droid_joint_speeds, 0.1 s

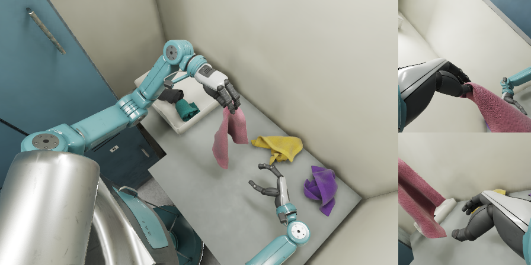R joints 25 13 0 75 88 -72 0, 513 -119 925, -25 93 -26, 97 26 0, 55, tips 15 12 124, 21 82 125, 4 82 125. L joints 58 17 -16 92 96 -76 -38, 514 41 1196, 9 -70 -71, -9 70 -71, 0, tips 18 -42 124, 23 -56 126, 5 -51 126. Torso joints 334. Base. Camera 258 -181 1744, 23 37 -90, 76 -64 -7

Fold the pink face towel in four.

[0.00, 0.00, 0.00, 0.00, 0.00, 0.00, 0.00, 0.42, 0.000, 0.000, 0.000, 0.000, 0.000, 0.000, 0.000, 0.000, 0.000, 0.00, 0.00, 0.00, 0.00, 0.00, 0.00, 0.00, 1.00, 0.000, 0.000, 0.000, 0.000, 0.000, 0.000, 0.000, 0.000, 0.000, 0.000, 0.000, 0.000, 0.00]
